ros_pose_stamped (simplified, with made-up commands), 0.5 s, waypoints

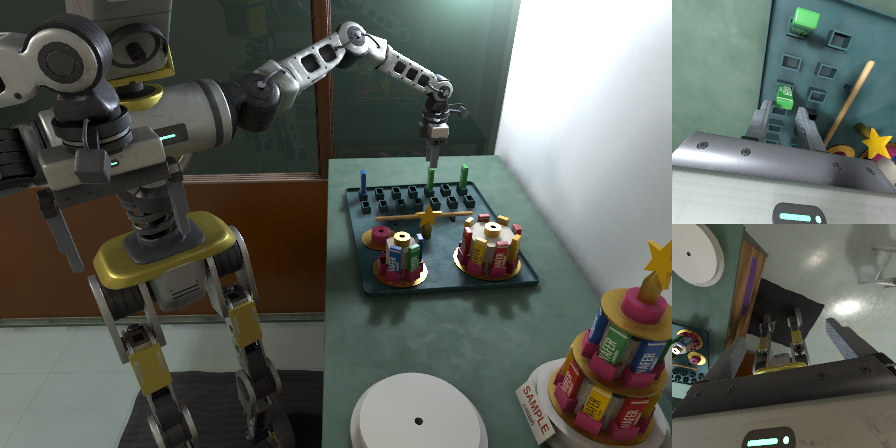R 389 -108 1220, 0 0 -100, 0 -100 0, 110. L 42 752 939, 0 0 -100, 86 -51 0, 35. Base. Camera 887 -159 1525, -69 47 -55, 57 82 -2
right_pose: {position: {x: 0.3886, y: -0.1081, z: 1.2199}, orientation: {x: -1.000, y: 0.000, z: 0.000, w: 0.000}}
right_gripper: {position: 0.1100}
left_pose: {position: {x: 0.0417, y: 0.7523, z: 0.9393}, orientation: {x: -0.869, y: -0.495, z: -0.002, w: 0.001}}
left_gripper: {position: 0.0355}
base: {forward: 0.0000, left: 0.0000, turn_left: 0.000}

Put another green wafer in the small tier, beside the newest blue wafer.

right_pose: {position: {x: 0.3885, y: -0.1077, z: 1.2198}, orientation: {x: -1.000, y: 0.000, z: 0.001, w: 0.000}}
left_pose: {position: {x: 0.0416, y: 0.7519, z: 0.9152}, orientation: {x: -0.869, y: -0.495, z: -0.002, w: 0.001}}
